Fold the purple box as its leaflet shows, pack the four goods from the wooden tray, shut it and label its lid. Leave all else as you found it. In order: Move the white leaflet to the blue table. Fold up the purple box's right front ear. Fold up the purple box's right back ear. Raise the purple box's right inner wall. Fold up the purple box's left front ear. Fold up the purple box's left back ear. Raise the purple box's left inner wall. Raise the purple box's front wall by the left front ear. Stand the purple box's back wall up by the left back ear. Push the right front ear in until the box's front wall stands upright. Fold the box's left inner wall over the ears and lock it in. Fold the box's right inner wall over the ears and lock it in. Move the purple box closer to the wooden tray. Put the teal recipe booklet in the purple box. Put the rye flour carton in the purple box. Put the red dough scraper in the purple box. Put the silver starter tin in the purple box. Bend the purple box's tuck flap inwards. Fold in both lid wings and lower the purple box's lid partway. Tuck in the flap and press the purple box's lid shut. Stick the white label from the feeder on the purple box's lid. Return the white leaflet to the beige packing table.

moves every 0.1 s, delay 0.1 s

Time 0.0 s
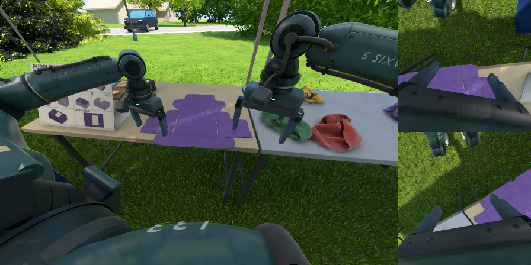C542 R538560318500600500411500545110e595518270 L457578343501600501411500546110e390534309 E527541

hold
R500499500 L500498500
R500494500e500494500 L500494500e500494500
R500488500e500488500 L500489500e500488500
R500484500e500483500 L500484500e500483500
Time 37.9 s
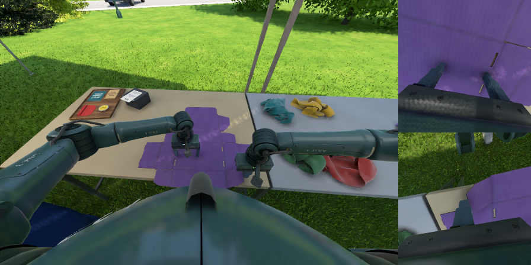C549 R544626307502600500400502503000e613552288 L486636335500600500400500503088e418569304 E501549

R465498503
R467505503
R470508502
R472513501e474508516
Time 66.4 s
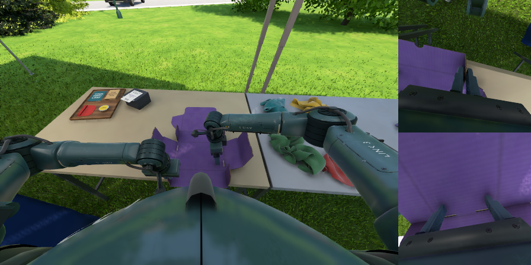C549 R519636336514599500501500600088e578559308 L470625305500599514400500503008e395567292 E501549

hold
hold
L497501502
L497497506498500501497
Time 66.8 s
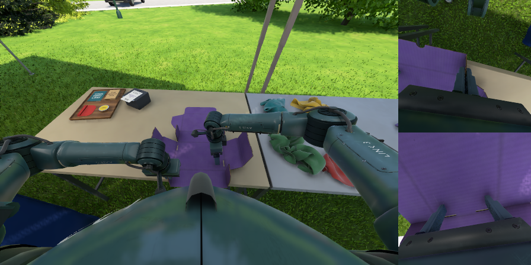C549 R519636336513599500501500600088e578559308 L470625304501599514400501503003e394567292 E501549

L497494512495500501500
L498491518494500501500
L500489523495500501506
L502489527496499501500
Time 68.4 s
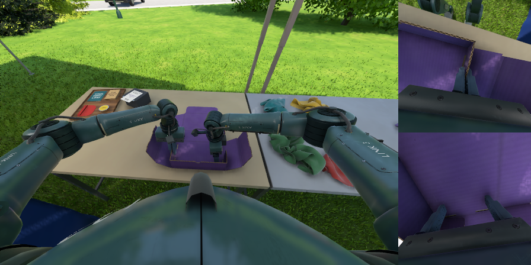C549 R519636337513599500503500600088e578559308 L471629333499597476400500504003e410565303 E501549

hold
hold
L500502502499500500500
hold
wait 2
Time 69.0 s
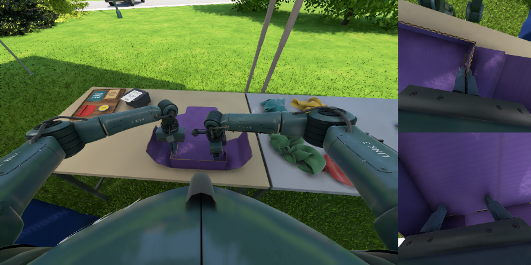C549 R519636337513599500503500600088e578559308 L471629334499597476400500504002e411565303 E501549

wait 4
L500501502500500500526
hold
hold
hold
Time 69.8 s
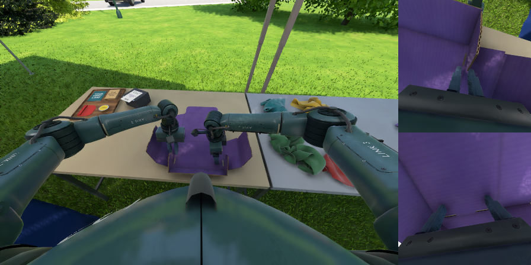C549 R519636337513599500503500600088e578559308 L471629334499597477400500504020e411565303 E501549

hold
hold
L500502504501500500500
L501501513507501500500
L501499522513501500500
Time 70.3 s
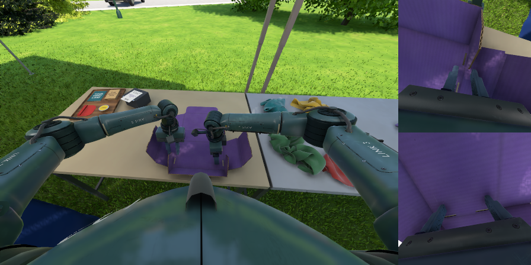C549 R519636337513599500503500600088e578559308 L471629335499598479400500504028e411565303 E501549

L501495527515501499500
L501491528515501499500
L501490529516501499500
L501492529515501499500
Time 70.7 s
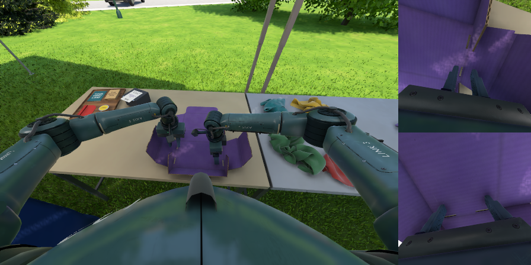C549 R519636337513599500503500600088e578559308 L472627345500600499400500505028e409563304 E501549

L500497529509501500500
L501500530
L502503531
L502504531500500500500
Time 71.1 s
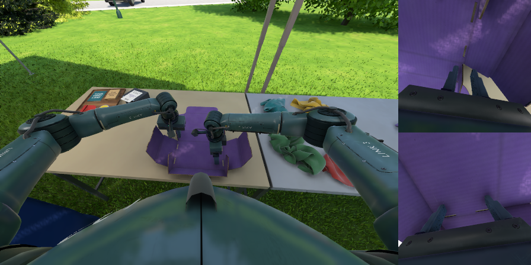C549 R519636337513599500503500600088e578559308 L472624359501599514400500507028e413561306 E501549

L502505530
L502504527
L501503516
L500502506
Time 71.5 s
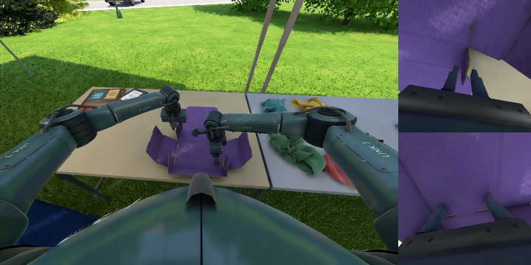C549 R519636337513599500503500600088e578559308 L473625370501599513400500507028e421560309 E501549

hold
L500502502500500500494
hold
hold
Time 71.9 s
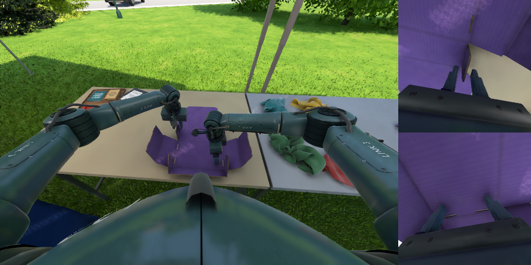C549 R519636337513599500503500600088e578559308 L473625370501599514400500507027e421560309 E501549

L501502501500500500494
hold
L500502502500500500494
hold
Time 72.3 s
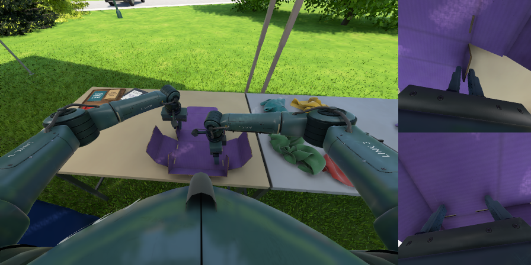C549 R519636337513599500503500600088e578559308 L473625370501599514400500507016e421560309 E501549

L500502502499500500497
hold
L500502501500500500497
hold
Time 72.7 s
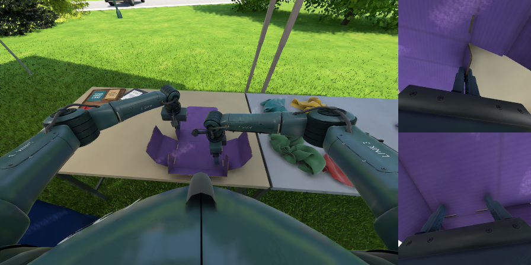C549 R519636337513599500503500600088e578559308 L473625370501599514400500507005e421560309 E501549

hold
L497502501
L497498497
L496494491500500501504
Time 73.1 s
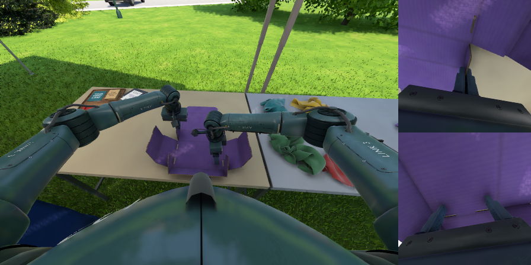C549 R519636337513599500503500600088e578559308 L473625370502599514400501506002e420561309 E501549

L497491486
L499489482
L500491478498502501504
L500494475
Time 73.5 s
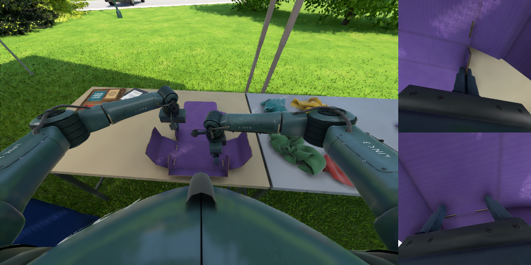C549 R518636336512599500500500600088e578559308 L472622365501599517400501505003e415560307 E501549

L501497473498502500500
L501502472
L501507472
L501512472496503501500
